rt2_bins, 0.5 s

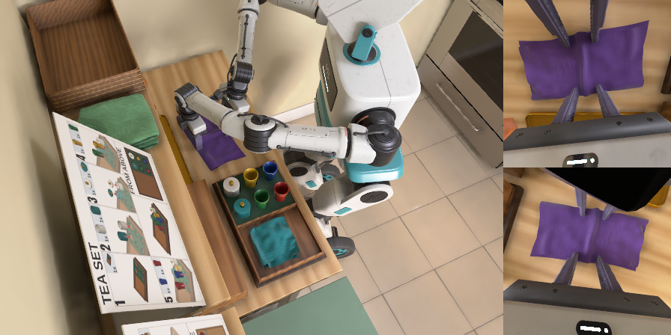R 452 -81 16, 27 15 -95, 47 -88 0, 45. L 556 -27 13, 0 0 -100, -48 88 0, 45. Base. Camera 437 776 1230, -5 -49 -87, -100 7 3

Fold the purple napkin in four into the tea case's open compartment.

0 128 128 128 128 127 128 178 128 128 129 128 128 128 176 128 128 128
